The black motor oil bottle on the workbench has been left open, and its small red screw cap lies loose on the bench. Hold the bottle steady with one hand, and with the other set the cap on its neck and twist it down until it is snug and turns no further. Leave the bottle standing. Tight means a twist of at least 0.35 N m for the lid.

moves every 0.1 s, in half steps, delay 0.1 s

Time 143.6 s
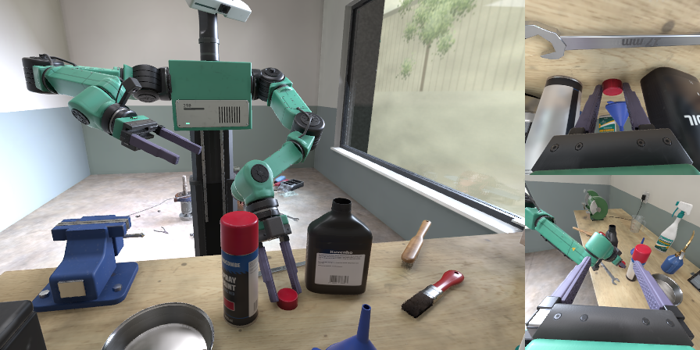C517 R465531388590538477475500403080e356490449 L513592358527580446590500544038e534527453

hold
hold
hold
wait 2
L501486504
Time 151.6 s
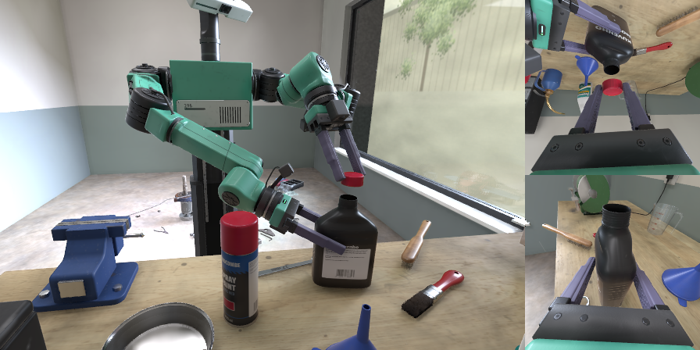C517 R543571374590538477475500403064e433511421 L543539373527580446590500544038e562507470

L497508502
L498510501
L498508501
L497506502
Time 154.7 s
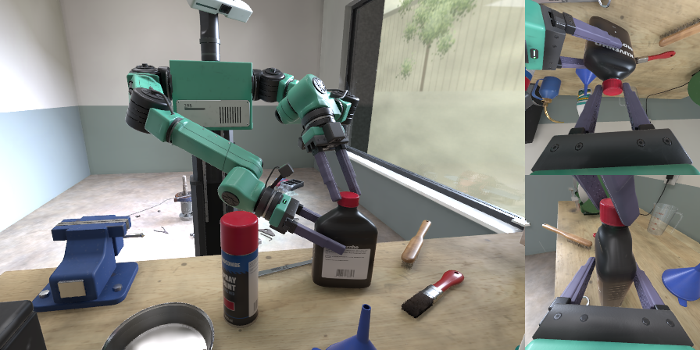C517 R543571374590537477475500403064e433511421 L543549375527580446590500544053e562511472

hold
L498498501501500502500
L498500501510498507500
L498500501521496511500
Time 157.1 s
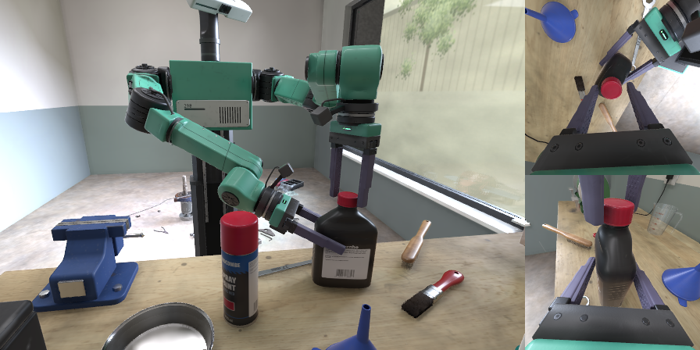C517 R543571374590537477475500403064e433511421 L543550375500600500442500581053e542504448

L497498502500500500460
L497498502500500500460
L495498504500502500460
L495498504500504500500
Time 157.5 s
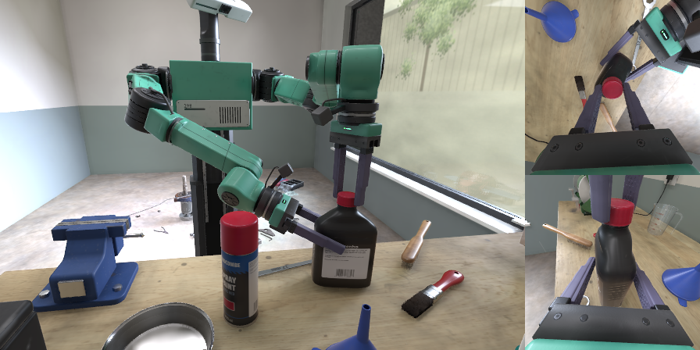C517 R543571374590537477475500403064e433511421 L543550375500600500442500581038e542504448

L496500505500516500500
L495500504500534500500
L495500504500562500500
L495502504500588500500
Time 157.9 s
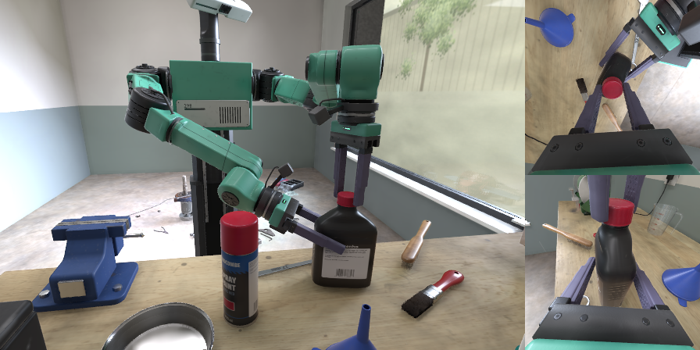C517 R543571374590537477475500403064e433511421 L543550375500600500452500588038e543504449

L495502504500600500500
L495502504500602500500
L495502504501602502500
L495502504501604502500
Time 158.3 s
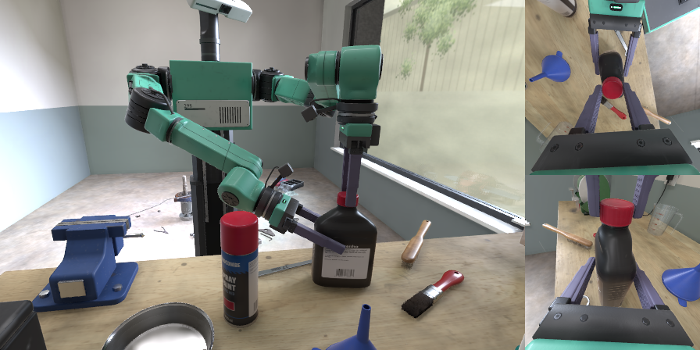C517 R543571374590537477475500403064e433511421 L543550375501600499519500598038e543503449

L495502504500604500500e502488496
L495500504500602500500
L495500504501602502500
L495500504501602502500
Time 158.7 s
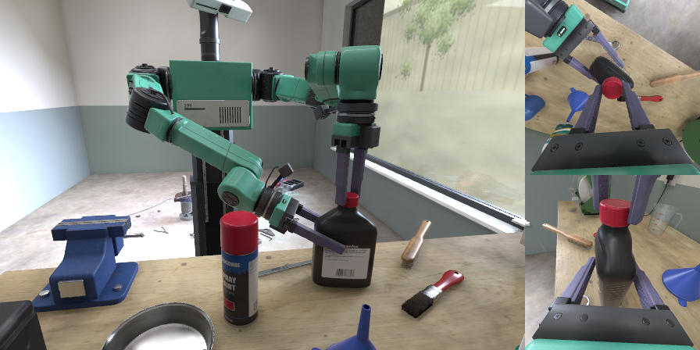C517 R543571374590537477475500403064e433511421 L543550375501600499582500558038e544502449

L495500504500602500500
L496500505500604500500
L496500505501604502500
L495500504503602500500
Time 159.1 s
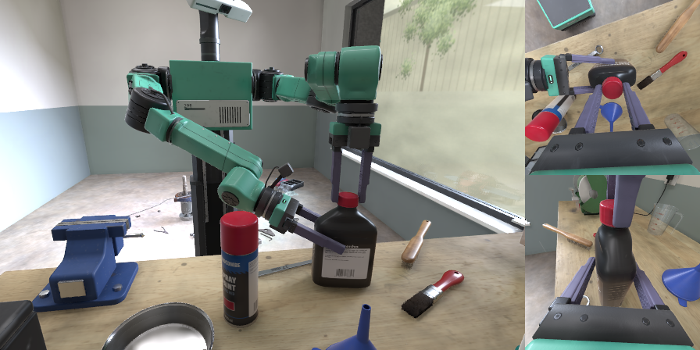C517 R543571374590537477475500403064e433511421 L543551375500600499599499486038e545501450

L495500504503602500500e495490496
L496500505501602502500
L495500506501602502500
L496500505500602500500
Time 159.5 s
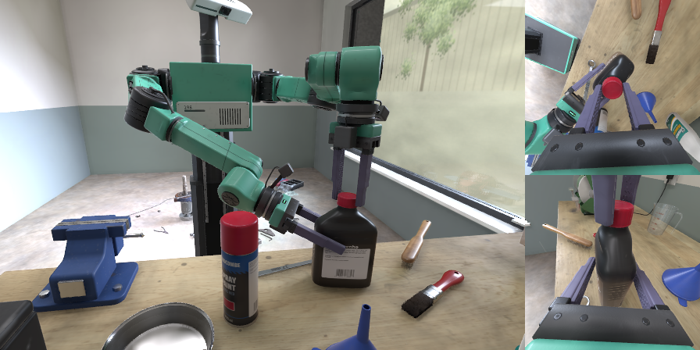C517 R543571374590537477475500403064e433511421 L543551374500600499562500422038e545500449

L496500505500602500500
L496500505503602500500e491490495
L496500505502602499500
L496500505502602499500
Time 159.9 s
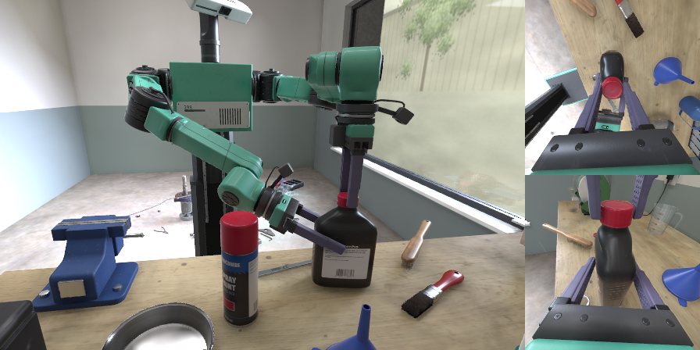C517 R543571374590537477475500403064e433511421 L543551375500600500492499400038e545499450

L496500505502602499500
L496500505500602500500
L496500505502602499500
L496500505502600499500
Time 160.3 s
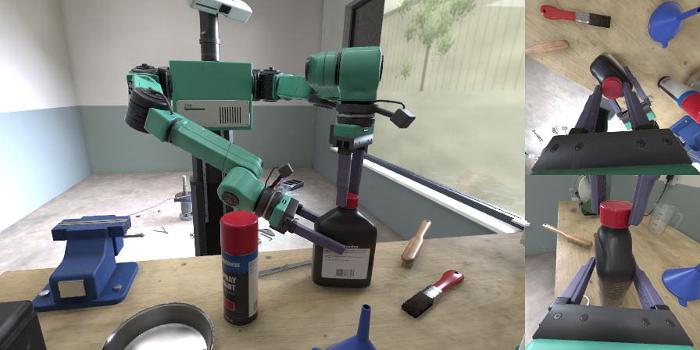C517 R543571374590537477475500403064e433511421 L543551375500600499426499433038e545499450

R498498504500500500504 L498500504502578499500e495492496
R494496499500500500504 L502500503500550497500
R491496502498496501504 L505500506502530499500
R492496503500494500504 L506500505503518498500
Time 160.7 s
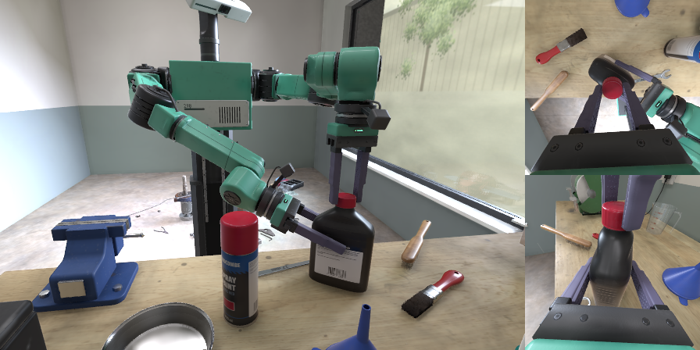C517 R543571374589538475473500404063e435510422 L542551375499600499402499479039e545498449

hold
hold
L503500508
hold
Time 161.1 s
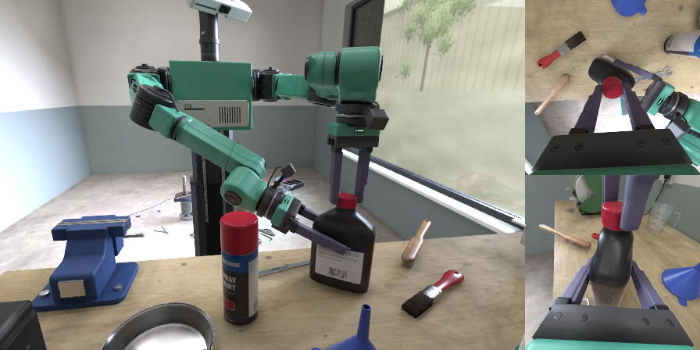C517 R544571374589538474473500404063e436510422 L542551374499600499402499482038e544498449

hold
R490496507502494499517 L503500508502512499525
hold
hold
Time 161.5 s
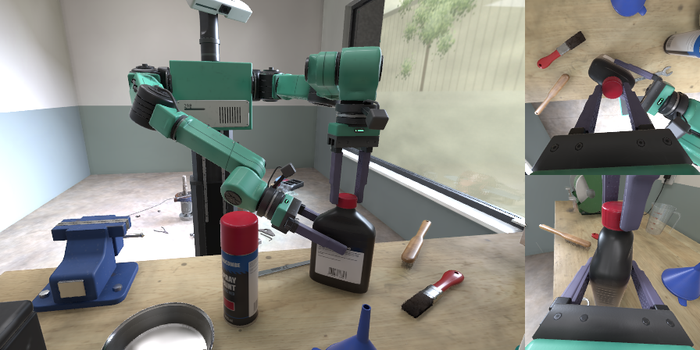C517 R544571374589538474472500404063e436510422 L542551374499600499402499483041e545498449

hold
hold
L496496505
R490492510 L496492505
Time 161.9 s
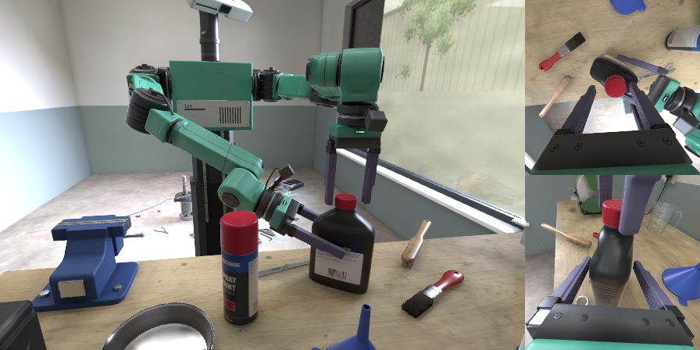C517 R543572374590538477475501403080e433512421 L543551374499600500401499487063e545498450

R482488509 L498484507
R466480511 L494470512
R445474517 L491454522
R430470521 L489450529
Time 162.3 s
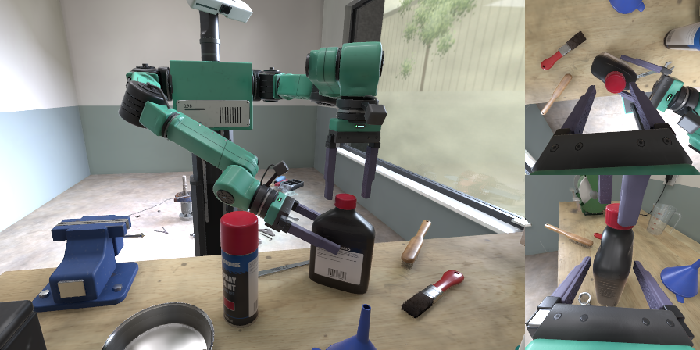C517 R539570375590537477475500403080e430506419 L542548376499600500401499487063e547497451

R429468522 L489460529
R439472519 L491474522
R457480513
R476488505
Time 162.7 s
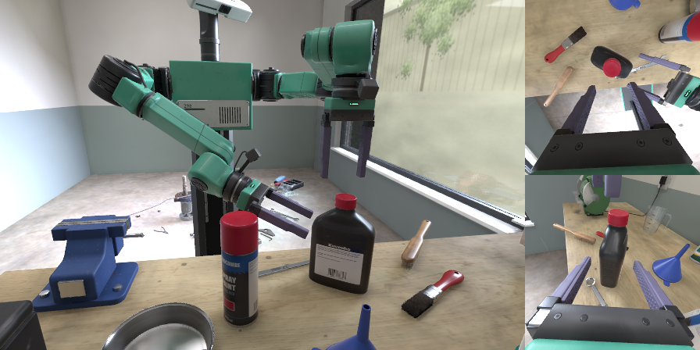C517 R525564379590537477475500403080e418494415 L541540381500600500401500487063e551495454

R491494502
hold
L498498504
hold
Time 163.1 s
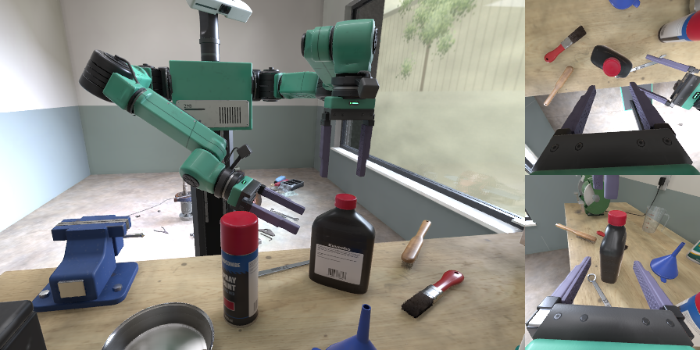C517 R522563380590537477475500403080e415493415 L541540381500600500401500487063e550494454

R498498504
hold
hold
hold
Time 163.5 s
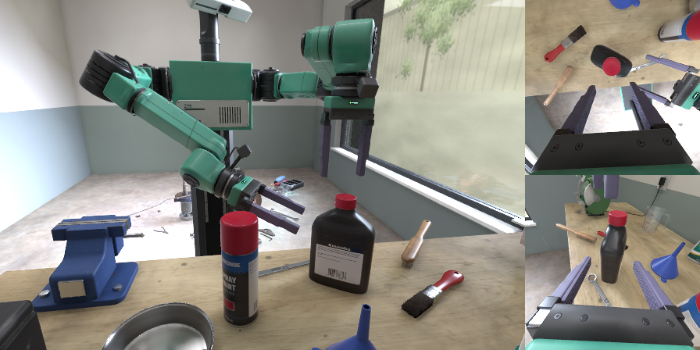C517 R522563380590537477475500403080e415493415 L541540381499600500401500487063e551494454

hold
hold
hold
hold
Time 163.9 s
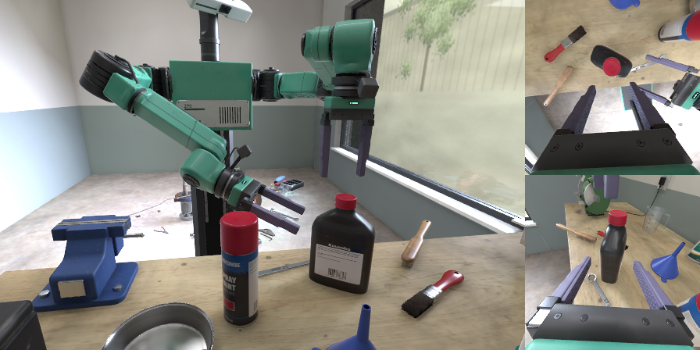C517 R522563380590537477475500403080e415493415 L541540381499600500401499487063e551494454

hold
hold
hold
hold
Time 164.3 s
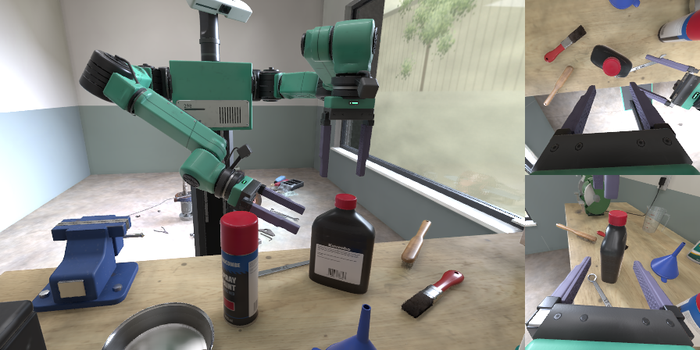C517 R522563380590537477475500403080e415493415 L541540381499600500401499487063e551494454

done
